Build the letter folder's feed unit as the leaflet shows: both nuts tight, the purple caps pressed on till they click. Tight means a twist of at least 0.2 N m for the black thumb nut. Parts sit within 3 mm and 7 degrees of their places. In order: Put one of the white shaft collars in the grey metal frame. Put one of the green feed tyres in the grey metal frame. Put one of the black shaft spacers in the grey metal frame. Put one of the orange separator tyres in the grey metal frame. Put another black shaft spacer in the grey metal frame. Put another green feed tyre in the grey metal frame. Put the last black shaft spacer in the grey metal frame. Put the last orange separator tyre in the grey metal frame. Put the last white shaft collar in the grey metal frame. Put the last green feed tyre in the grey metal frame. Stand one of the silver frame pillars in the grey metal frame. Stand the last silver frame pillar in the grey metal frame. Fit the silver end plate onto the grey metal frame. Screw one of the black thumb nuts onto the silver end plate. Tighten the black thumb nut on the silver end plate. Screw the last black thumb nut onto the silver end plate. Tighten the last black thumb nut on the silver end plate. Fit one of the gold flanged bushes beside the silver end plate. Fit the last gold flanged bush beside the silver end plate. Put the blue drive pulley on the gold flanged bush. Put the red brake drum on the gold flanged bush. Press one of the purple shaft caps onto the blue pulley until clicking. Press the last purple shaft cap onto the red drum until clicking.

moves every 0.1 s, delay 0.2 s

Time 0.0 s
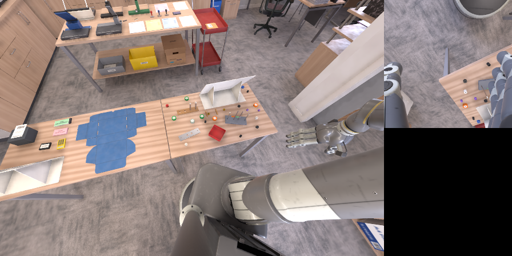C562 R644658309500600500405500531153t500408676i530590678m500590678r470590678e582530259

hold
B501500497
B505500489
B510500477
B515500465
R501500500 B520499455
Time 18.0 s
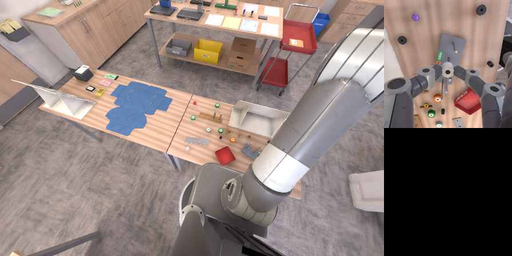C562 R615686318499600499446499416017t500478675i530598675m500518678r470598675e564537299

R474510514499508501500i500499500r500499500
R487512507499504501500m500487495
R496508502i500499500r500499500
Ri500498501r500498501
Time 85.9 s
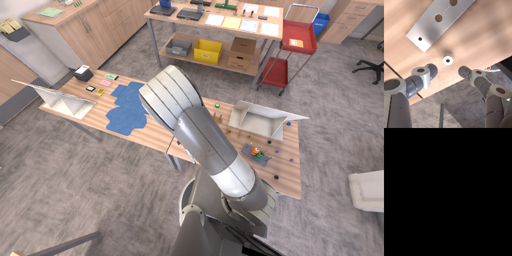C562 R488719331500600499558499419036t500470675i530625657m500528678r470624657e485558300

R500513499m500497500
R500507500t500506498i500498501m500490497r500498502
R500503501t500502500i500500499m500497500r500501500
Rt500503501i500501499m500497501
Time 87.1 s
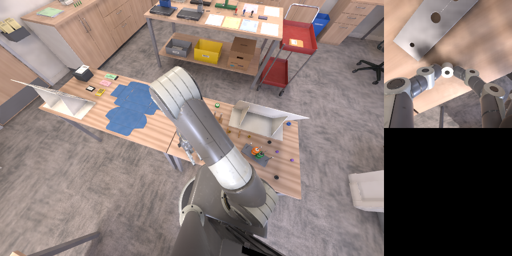C562 R488727331500600499558500419015t500478675i530620661m500517677r470620661e486562306

Rt500513496i500492506m500481493r500492505
Rt500512496i500492505m500482493r500492505
Rt500510497i500492505m500484494r500492505
R500495500t500508497i500492505m500486494r500492505
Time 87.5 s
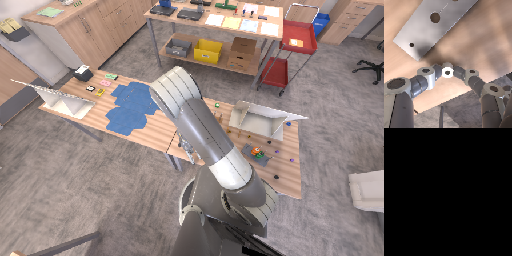C562 R488727331500600499558500419015t500479675i530611668m500517678r470609669e486562306

R501489500i500492505m500487495r500492505
R510485499500503500500t500507498i500493504m500488496
R521482498500506500500i500496502m500489496r500497501
R534482498500510500500t500506498
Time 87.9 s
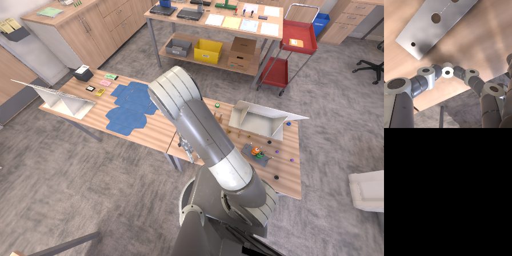C562 R488724331500600500558500418016t500478675i530601674m500518678r470600674e487559303

R545482497500514499500i500499500m500490496
R552482496499517499500t500506498i500498500m500491497r500497501
R555482495499518500500t500505498
R557482496499518500500i500498501m500492497
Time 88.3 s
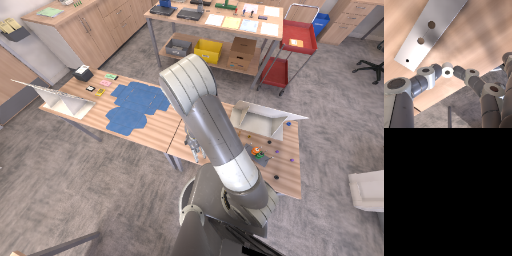C562 R508715329500600500539499408017t500478676i530597675m500518678r470597675e499550304

R558481496499518500500
R556481495499518499500
R556481495499517499500t500506498m500490496
R556482496499517499500i500499500
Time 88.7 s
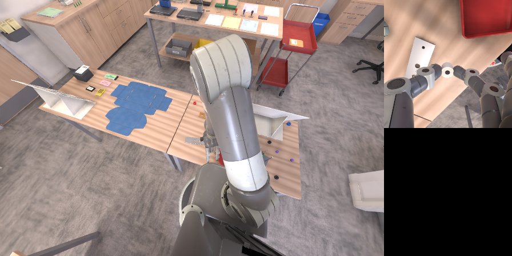C562 R533706327499600499512499401017t500478675i530595676m500518678r470595676e514543304

R557482496500518499500t500507498
R557481496500518499500m500489496
R557481495499518500500
R556481496499518500500
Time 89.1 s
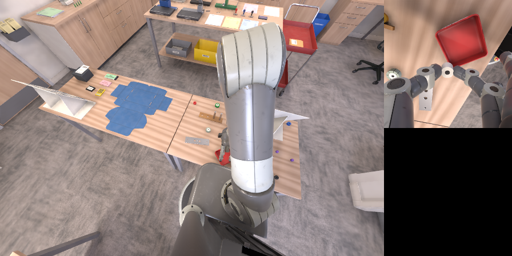C562 R555699326499600499488499401017t500478675i530594676m500518678r470595676e524539303

R556482497499518499500
R557482497499518499500m500490496
R557483496499518499500
R554491496499517499500t500506498e523509515
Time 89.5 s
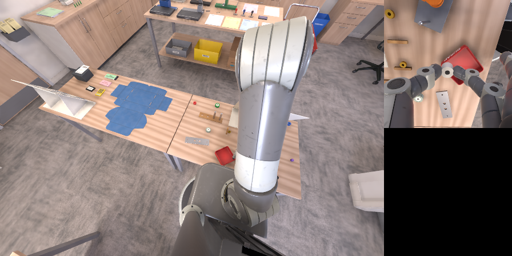C562 R580690324498600498461498408016t500478676i530594676m500518678r470595676e532539305

R548501496499515500500e526513520
R534509498500511500500
R518512499500506499500t500507498
R507508500
